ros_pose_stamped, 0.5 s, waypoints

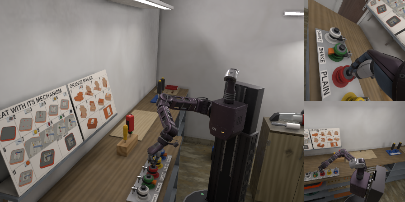R 591 -65 91, 2 1 -100, 97 -25 1, 0, tips 13 35 104, 20 42 105, 6 40 104, -8 33 51, -18 33 46. Base. Camera 1326 760 817, -61 -72 -32, -77 64 4
pose: {position: {x: 0.5914, y: -0.0653, z: 0.0906}, orientation: {x: 0.789, y: 0.614, z: 0.009, w: 0.002}}
gripper: {position: 0.0000}
thumb: {thumb_x: 0.0127, thumb_y: 0.0351, thumb_z: 0.1044}
index: {index_x: 0.0198, index_y: 0.0418, index_z: 0.1054}
middle: {middle_x: 0.0058, middle_y: 0.0397, middle_z: 0.1040}
ring: {ring_x: -0.0083, ring_y: 0.0335, ring_z: 0.0509}
little: {little_x: -0.0177, little_y: 0.0327, little_z: 0.0457}
base: {forward: 0.0000, left: 0.0000, turn_left: 0.000}

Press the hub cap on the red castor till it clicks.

pose: {position: {x: 0.5827, y: -0.0878, z: 0.1155}, orientation: {x: 0.783, y: 0.622, z: 0.001, w: -0.001}}
gripper: {position: 0.0277}
thumb: {thumb_x: 0.0123, thumb_y: 0.0172, thumb_z: 0.1043}
index: {index_x: 0.0204, index_y: 0.0605, index_z: 0.1055}
middle: {middle_x: 0.0060, middle_y: 0.0603, middle_z: 0.1051}
ring: {ring_x: -0.0082, ring_y: 0.0334, ring_z: 0.0534}
little: {little_x: -0.0177, little_y: 0.0327, little_z: 0.0477}
base: {forward: -0.0001, left: -0.0002, turn_left: 0.000}
